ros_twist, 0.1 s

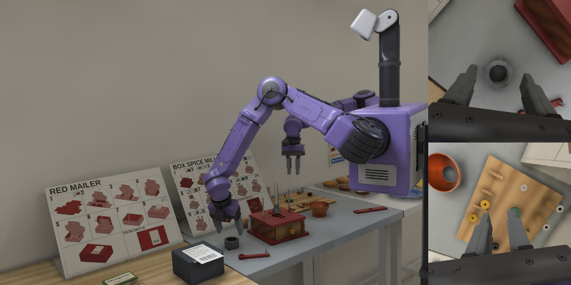R 501 -222 162, -3 12 -99, 97 25 0, 26. L 504 280 67, 9 -40 -91, -98 -22 0, 68. Base. Camera -265 1341 568, 60 -79 -15, -80 -60 -7

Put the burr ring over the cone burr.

right_twist: {linear: {x: 0.000, y: 0.000, z: 0.000}, angular: {x: 0.00, y: 0.00, z: 0.00}}
right_gripper: {position: 0.026}
left_twist: {linear: {x: 0.001, y: 0.001, z: -0.106}, angular: {x: 0.00, y: 0.00, z: 0.00}}
left_gripper: {position: 0.068}
cmd_vel: {linear: {x: 0.000, y: 0.000}, angular: {z: 0.00}}
